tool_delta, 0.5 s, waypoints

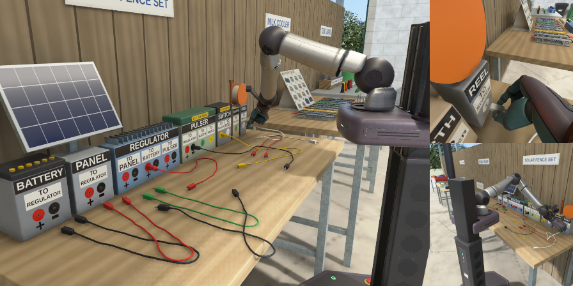R 174 368 1638, -50 82 28, 49 0 87, 3, tips 16 33 124, 16 58 125, 7 45 62, -10 43 56, -22 41 51. Base. Camera 425, 0 27 96, 100 0 0

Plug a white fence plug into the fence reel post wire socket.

R510497506500500500497t501517495i503484494r500500500l501500501 B500500500
